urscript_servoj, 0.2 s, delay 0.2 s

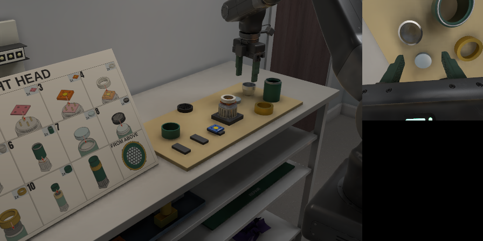R joints 28 57 57 0 66 -101, 599 -356 102, 0 0 -100, -96 28 0, 68. Torso joints 460. Base. Camera -35 760 560, 57 -69 -45, -77 -64 0
servoj([0.4825, 0.9892, 0.9978, 0.0003, 1.1566, -1.7684])
rq_move(98)
set_torso([0.460])
set_base([0.000, 0.000, 0.0000])

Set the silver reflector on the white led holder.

servoj([0.5300, 1.0848, 0.8699, 0.0009, 1.1876, -1.7510])
set_base([0.000, 0.000, -0.0001])
